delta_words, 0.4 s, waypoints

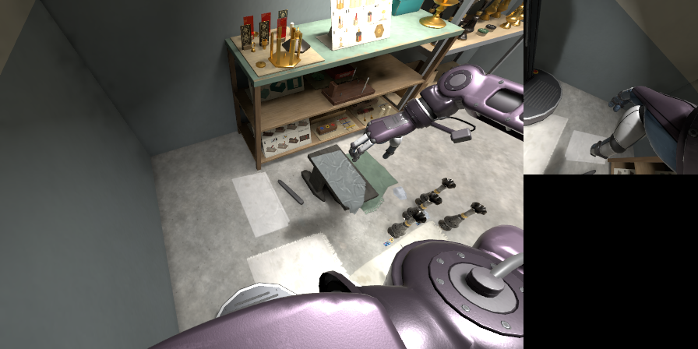R 269 409 330, 0 100 0, -100 0 -4, 66, tips 13 0 104, 20 79 105, 5 78 105, -8 33 55, -18 33 50. Base. Head -18 56. Camera 624, 0 83 56, 100 0 0

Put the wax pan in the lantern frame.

R away 1 close 1t500500500i501499500m500500500r500500500l500500499 B630502496 E501500
